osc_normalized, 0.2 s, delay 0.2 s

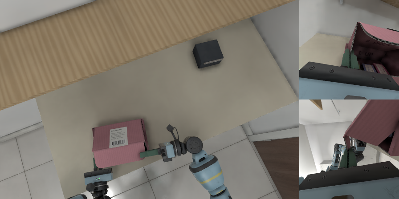R 536 -90 173, 0 100 0, 16 0 -99, 2. L 578 110 100, 100 -1 -7, -1 -100 -1, 2. Base. Camera 538 -111 1069, 24 -5 -97, -19 -98 1

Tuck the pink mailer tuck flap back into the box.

[0.007, 0.002, -0.021, 0.006, -0.112, -0.011, 0.73, 0.000, 0.000, 0.000, 0.000, 0.000, 0.000, 1.00, 0.000, 0.000, 0.000]
